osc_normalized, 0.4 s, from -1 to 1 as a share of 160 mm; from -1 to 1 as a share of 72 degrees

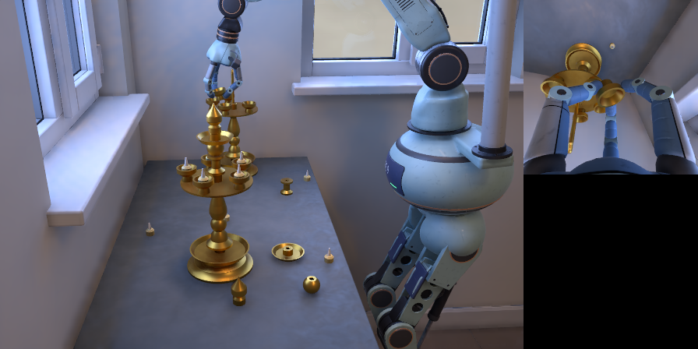R 571 -120 283, 20 -10 -98, 97 -16 21, 32, tips 0 -22 145, 22 13 146, -21 13 146. Base. Camera 525 1345 648, -5 -92 -39, -100 5 -1

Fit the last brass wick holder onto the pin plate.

[-0.455, -0.230, 0.128, 0.005, 0.000, 0.026, 0.76, 0.000, 0.000, 0.000, 0.000, 0.000, 0.000, 0.000, 0.000, 0.000, 0.000, 0.000, 0.000]
